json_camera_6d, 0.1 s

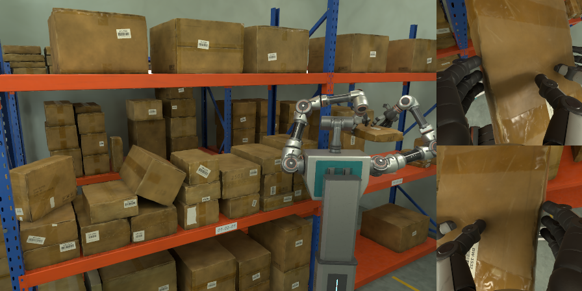R 1062 -130 2153, -52 63 58, 83 19 53, 84, tips 0 -45 145, 23 56 146, 0 56 146, -23 57 146. L 919 -119 2104, 29 55 79, 93 -37 -8, 79, tips 0 49 145, 23 -48 146, 0 -48 146, -23 -48 146. Base. Camera 1997, 0 -98 -22
{"right": {"position": [1.062, -0.130, 2.153], "rotation": [-0.227, -0.750, 0.621, 0.826, 0.189, 0.531], "gripper": 0.084, "thumb": [0.000, -0.045, 0.145], "index": [0.023, 0.056, 0.146], "middle": [0.000, 0.056, 0.146], "ring": [-0.023, 0.057, 0.146]}, "left": {"position": [0.919, -0.119, 2.104], "rotation": [-0.242, -0.752, 0.613, 0.926, -0.367, -0.085], "gripper": 0.079, "thumb": [0.000, 0.049, 0.145], "index": [0.023, -0.048, 0.146], "middle": [0.000, -0.048, 0.146], "ring": [-0.023, -0.048, 0.146]}, "base": [0.000, 0.000, 0.000]}

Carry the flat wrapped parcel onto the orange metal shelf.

{"right": {"position": [1.061, -0.129, 2.154], "rotation": [-0.241, -0.752, 0.613, 0.827, 0.172, 0.536], "gripper": 0.069, "thumb": [0.000, -0.035, 0.144], "index": [0.023, 0.041, 0.146], "middle": [0.000, 0.041, 0.146], "ring": [-0.023, 0.042, 0.147]}, "left": {"position": [0.926, -0.121, 2.107], "rotation": [-0.237, -0.755, 0.612, 0.925, -0.368, -0.095], "gripper": 0.064, "thumb": [0.000, 0.050, 0.145], "index": [0.023, -0.036, 0.146], "middle": [0.000, -0.035, 0.146], "ring": [-0.023, -0.034, 0.146]}, "base": [0.028, -0.043, 0.000]}
